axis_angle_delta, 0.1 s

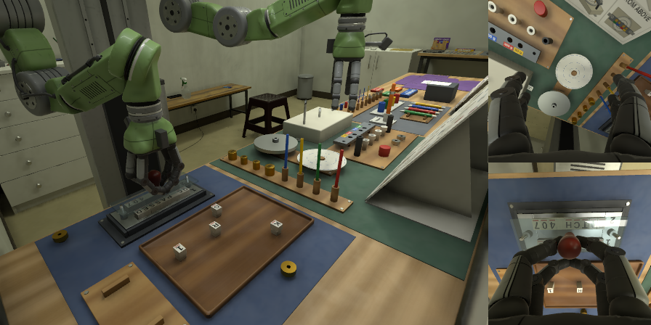R 345 -92 869, 0 -1 -100, -11 99 -1, 10, tips 18 -13 145, 18 13 144, -18 5 141, -18 -5 141. L 466 364 996, 0 0 -100, 57 -82 0, 126, tips 18 74 147, 18 -74 147, -18 -74 147, -18 74 147. Base. Camera 842 -270 1172, -69 57 -45, 65 76 -3

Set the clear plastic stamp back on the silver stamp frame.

right position: -0.1 0.0 -0.5; gripper: 0.0; thumb: 0.0 2.5 -1.4; index: 0.0 -3.5 -2.0; middle: 0.0 -2.6 -1.7; ring: 0.0 2.6 -1.6
left position: 0.0 0.0 0.0; rotation: -0.93 -0.38 0.01 0.1
base: 0.0 0.0 0.0
